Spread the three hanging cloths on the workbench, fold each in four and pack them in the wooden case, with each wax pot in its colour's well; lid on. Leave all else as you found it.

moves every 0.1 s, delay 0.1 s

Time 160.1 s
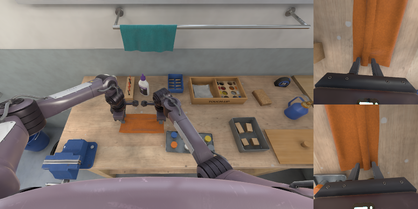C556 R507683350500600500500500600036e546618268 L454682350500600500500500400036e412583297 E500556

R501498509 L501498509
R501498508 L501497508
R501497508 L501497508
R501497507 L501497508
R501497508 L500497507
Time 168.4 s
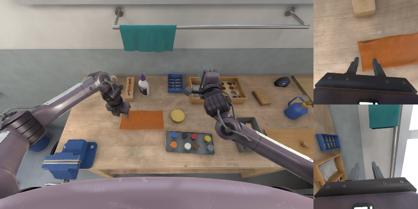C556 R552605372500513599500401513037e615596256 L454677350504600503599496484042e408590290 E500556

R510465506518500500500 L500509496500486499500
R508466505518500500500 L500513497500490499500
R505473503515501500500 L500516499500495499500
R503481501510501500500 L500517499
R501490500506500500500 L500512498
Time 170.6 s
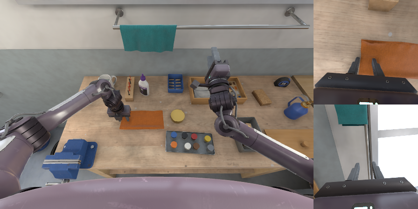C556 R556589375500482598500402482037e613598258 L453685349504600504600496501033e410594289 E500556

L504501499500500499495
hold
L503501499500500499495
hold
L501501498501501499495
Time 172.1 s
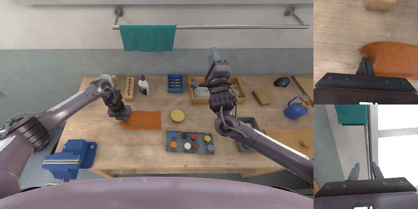C556 R556589375500483598500402483037e613598258 L454685349505600504600495501002e409594288 E500556

hold
hold
L498502498500500501505
hold
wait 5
L499497498e500496504
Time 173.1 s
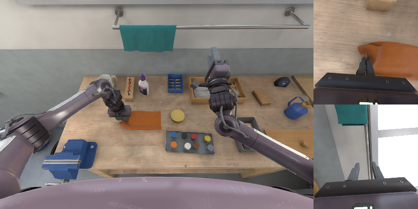C556 R556589375500483598500402483037e613598258 L454685349505600504600495501002e409594288 E500556

L501491498500501501500
L504484498500501502500
L507478498500500503500
L510476499
L511477499500500501500e505491511
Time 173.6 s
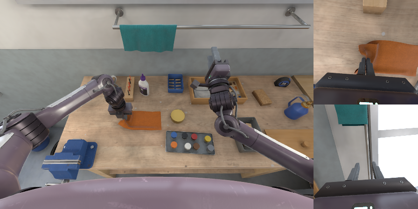C556 R556588375500482598500402482037e613598257 L457676349502600504600498500002e410591291 E500556

L514480498500500501500e506487513
L516483499e509487515
L519486499e511488515
L521489498e513489515
L523492498e516490514
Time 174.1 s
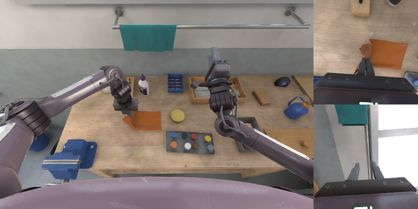C556 R556588375500483598500402483037e613598257 L467667349501600504600499500002e413584297 E500556

L524496499e518491514
L524501499500500500500e520492513
L523504499e521493512
L523505499e521494511
L522506499e521498508
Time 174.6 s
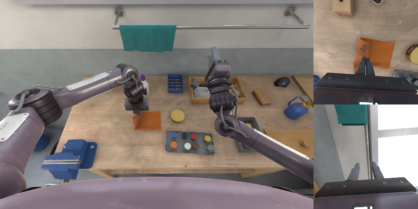C556 R556589375500483598500402483037e613598257 L480668349500600503600500500002e423580304 E500556

L522508499
L521510498
L519512498
L518514499
L517516499
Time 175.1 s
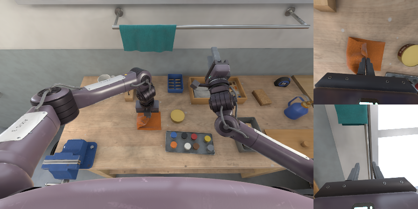C556 R556589375500483598500402483037e613598257 L492675349500600503600500500002e434583305 E500556

L516516499
L512513498
L507509498
L502505498
hold
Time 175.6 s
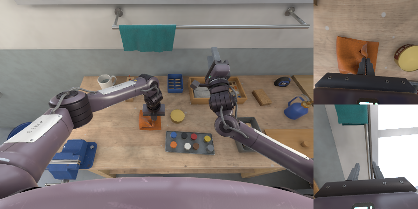C556 R556589375500483598500402483037e612598257 L498681348500600504600500500002e441586305 E500556

hold
L499499499
L499499499500500500522
hold
L498500499
L499501499
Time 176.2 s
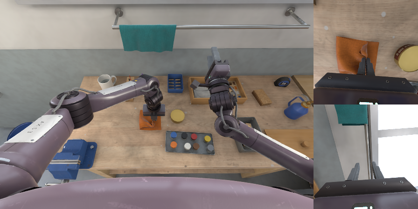C556 R556589375500483598500402483037e613598257 L498681349500600503600500500015e441586305 E500556

L501501498
L504500498
L507499498
L509498498
L509498499
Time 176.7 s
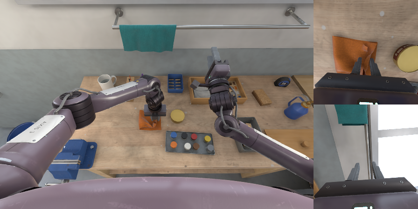C556 R556589375500483598500402483037e613598257 L500682348501600503600499500024e445586305 E500556

L509498499
L509499499
L509500499
L510500498
L509500498
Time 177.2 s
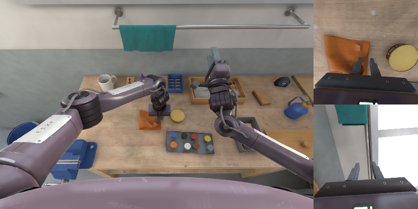C556 R556589375500483598500402483037e613598257 L506682349500600503600500500024e450586305 E500556

L508501499
L508501499
L507500498
L505498498
L503495499
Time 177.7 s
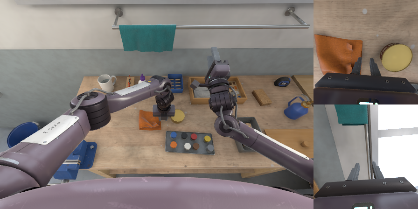C556 R556589375500483598500402483037e612598257 L511683348500600503600500500024e456586304 E500556

L501486499
L498477499
L488472499e485488509
L478473499
L468481498
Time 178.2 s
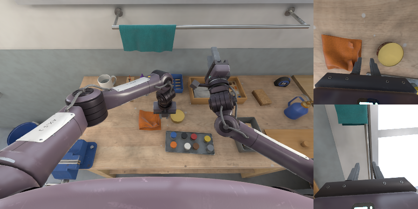C556 R556589375500483598500402483037e612598257 L508673349500600504600500500024e447582307 E500556

L462490498
L458498499
L458502499
L462504499
L468505499
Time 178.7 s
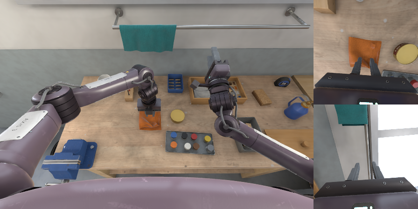C556 R556589375500483598500402483037e613598257 L488670349501600504600499500024e428582305 E500556

L477504498
L486502498
L494500499
L497499499500500501500
L499499499
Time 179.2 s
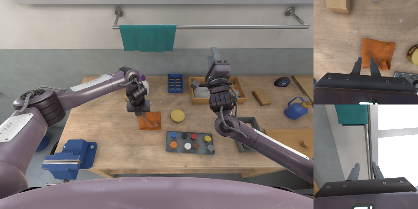C556 R556589375500483598500402483037e613598257 L479671348500600503600500500024e423582303 E500556

hold
hold
hold
L498499499
hold
L498499500
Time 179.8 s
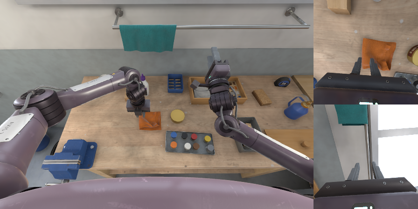C556 R556589375500483598500402483037e613598257 L479671349500600503600500500024e423582303 E500556

hold
hold
hold
L503500499500500500495
L506500499
L510501500
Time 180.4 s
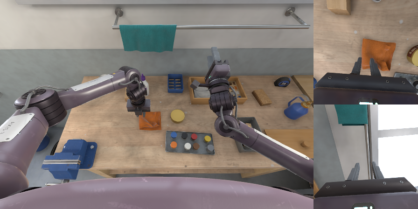C556 R556589375500483598500402483037e613598257 L480671349500600503600500500024e424582303 E500556

L513503500
L514504500500500499495
L513505500
L512506500500500500496
L511507499
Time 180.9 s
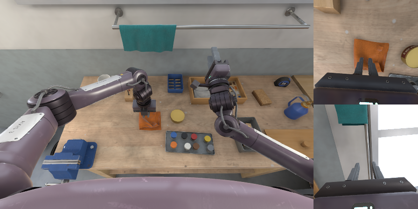C556 R556589375500483598500402483037e613598257 L488674350500600503600500500010e431583305 E500556

L510508499500500500497
L508510499
L507512498501500499497
L505513497
L505511496500500500500
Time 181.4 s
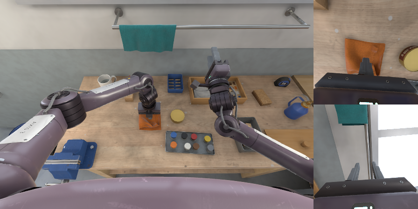C556 R556589375500483598500402483037e613598257 L492681349501600503600499500000e437586304 E500556

L506509494
L508505491e507501500
L507501488e503500500
L507499486
L506500485
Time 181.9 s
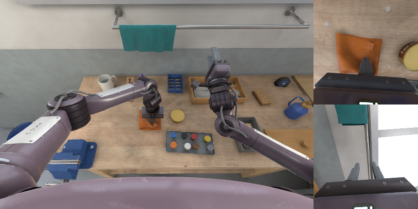C556 R556589375500483598500402483037e613598257 L497683344500600503600500500000e439588304 E500556

L506499486
L506499487
L507499487
L508499486
L508499486
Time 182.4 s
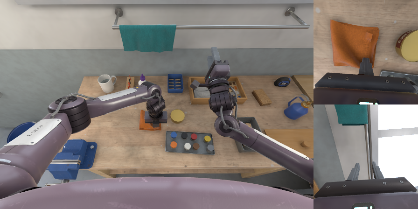C556 R556589375500483598500402483037e613598257 L501683338500600503600500500000e439590302 E500556

L508499487
L506499489
L504498492
L502494495
L499488497
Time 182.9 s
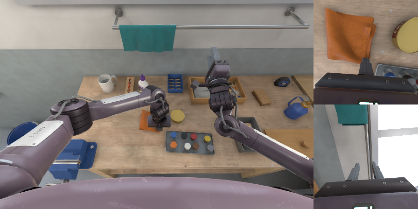C556 R556589375500483598500402483037e613598257 L505682333500600503600500500000e440591302 E500556

L494479502
L486473507
L474475515e481483507
L464481521e475477508
L460491523e477481505
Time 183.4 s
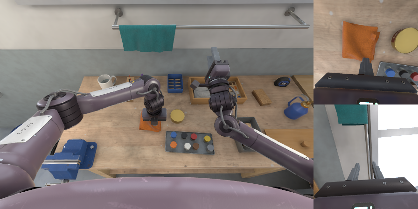C556 R556589375500483598500402483037e612598258 L494671339500600503600500500000e430583305 E500556

L460499523e481489501
L467502518
L476502512
L486501505
hold
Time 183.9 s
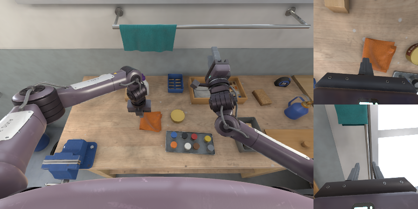C556 R556588375500483598500402483037e613597257 L479671348501600503600499500000e423579304 E500556

hold
hold
hold
hold
L499503499501500499537
L499507499503500498500
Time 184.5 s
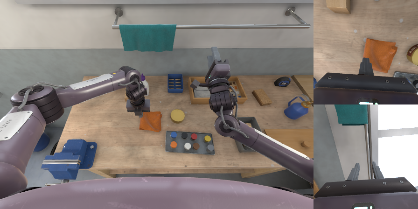C556 R556588375500483598500402483037e613597257 L479671348501600503600499500000e422580304 E500556

L500510499504500496500
L500513499504500495500
L500515500504500495500
L501515499503500496500
L500514499
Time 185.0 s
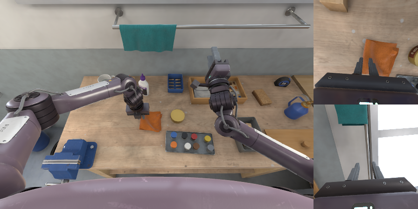C556 R556588375500483598500402483037e613597257 L480678349508599510600492500031e418584300 E500556

L500514499
L501511500
L500508499
hold
L499503498
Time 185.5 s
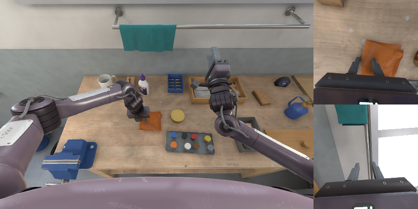C556 R556588375500482598500402482037e613598258 L480684349508599510600491500037e419586300 E500556

hold
hold
L499503498500500500495
hold
L499503498500500499500
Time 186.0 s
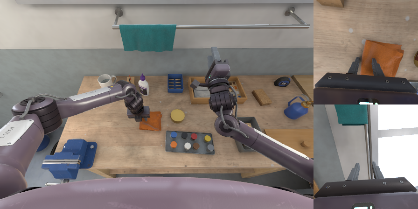C556 R556588375500483598500402483037e613598258 L480684349508599511600492500037e420586300 E500556

hold
hold
L502502498500500499495
hold
L503502498500500498495
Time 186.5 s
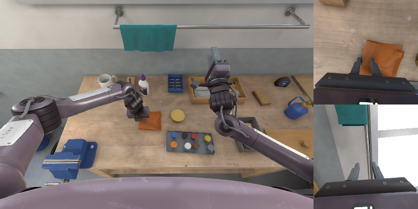C556 R556588375500483598500402483037e613598258 L479684349507599511600493500028e420586300 E500556

hold
L503502498500500499495
hold
L504502498500500499495
hold
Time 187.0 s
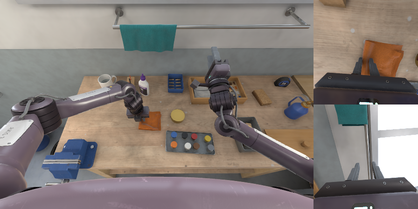C556 R556588375500482598500402482037e613598258 L480684349508599511600492500016e420586300 E500556

L502502498500500499495
hold
L500502498500500499497
hold
L500502498500500500497
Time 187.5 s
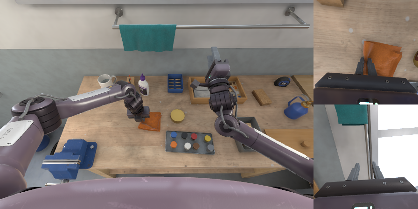C556 R556588375500482598500402482037e613598258 L480684349509599511600491500010e419586300 E500556

hold
hold
hold
hold
L501495498
L503487499
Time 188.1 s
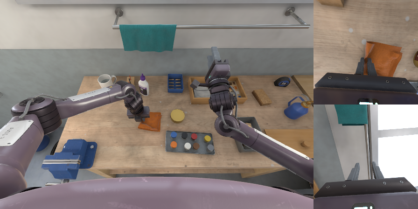C556 R556588375500483598500402483037e613598258 L480683349509599511600491500009e419586300 E500556

L506477501e501489506
L509471500
L510469500501500500500
L511469501503500500500
L512469502504500500500
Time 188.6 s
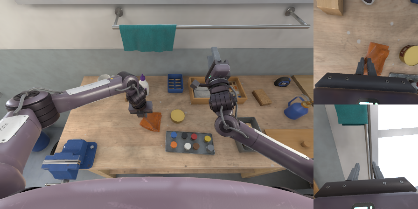C556 R556589375500482598500402483037e613598257 L486669350509599513600491500009e419581302 E500556

L512470503503500500500
L512470504504500500500
L511470506505500500500
L510470509506499500500e506486508
L509471512506499500500
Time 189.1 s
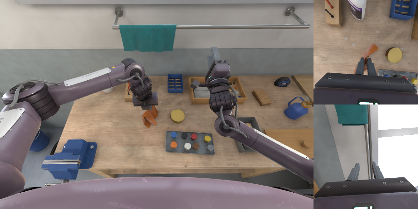C556 R556589375500483598500402483037e613598257 L492652353509597522600491500009e421575305 E500556

L508472515506499500500
L508473518506499500500
L508476522507500500500
L507479523508500500500
L505484519506499500500
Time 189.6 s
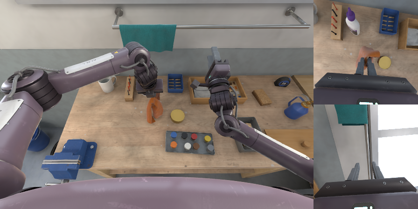C556 R556588375500483598500402483037e613597257 L497639364508594534600492500009e425569309 E500556

L503489514504499500500
L501494507503500500500
hold
L498499499
hold
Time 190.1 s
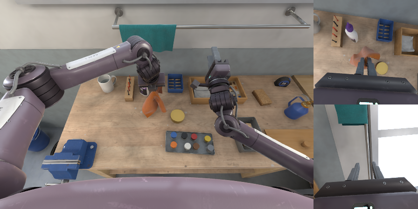C556 R556588375500483598500402483037e613597257 L498636369508592538600492500009e426567309 E500556

hold
hold
hold
hold
hold
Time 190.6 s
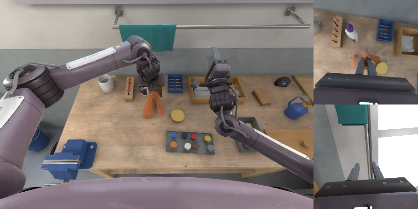C556 R556588375500483598500402483037e613597257 L498636369508592538600492500009e426567309 E500556

hold
hold
hold
hold
hold
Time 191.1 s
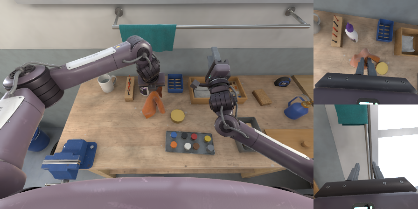C556 R556588375500483598500402483037e613597257 L498636369508592538600492500009e426567309 E500556

hold
hold
hold
hold
hold
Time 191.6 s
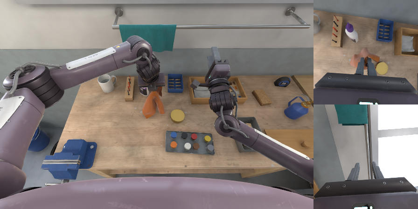C556 R556588375500483598500402483037e613597257 L498636369508592538600492500009e426567309 E500556

hold
hold
hold
Le502505499
Le503516496
Le504523494
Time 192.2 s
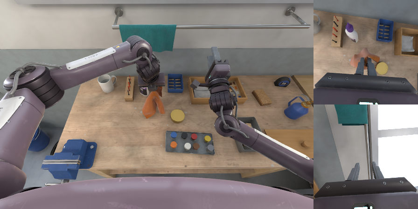C556 R556589375500483598500402483037e613597257 L498636369508592538600492500009e426571309 E500556

L499500498e506525493
Le507523493
Le508522492
Le510522492
Le509519493
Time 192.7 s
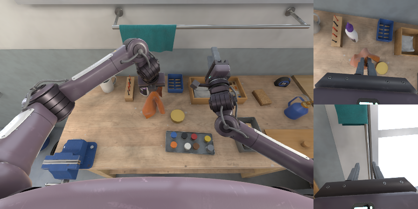C556 R556589375500483598500402483037e613598257 L498636368508592538600492500009e430584304 E500556

hold
hold
hold
hold
hold
L494494495501503500500e491494501
